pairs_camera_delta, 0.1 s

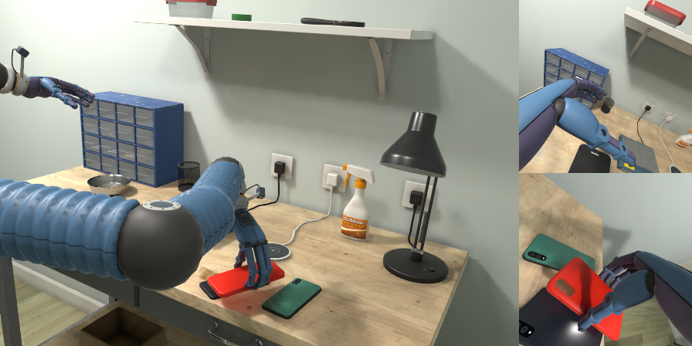R -21 232 1076, -4 96 28, 52 26 -81, 78, tips 15 -17 142, 23 76 143, 6 76 143, -11 72 138. L -502 -202 1339, 89 43 17, 4 31 -95, 116, tips 15 27 139, 23 -111 142, 6 -111 142, -11 -111 137. Camera 611, 5 -95 -30

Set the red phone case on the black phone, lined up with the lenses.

R: position x=-8 y=+2 z=+18 rotation rx=+1.1 ry=-0.9 rz=+1.2 grip=-15 thumb thumb_x=+0 thumb_y=+8 thumb_z=+2 index index_x=+0 index_y=-3 index_z=+0 middle middle_x=+0 middle_y=-3 middle_z=-1 ring ring_x=+0 ring_y=-1 ring_z=+0 | L: position x=+0 y=+0 z=+0
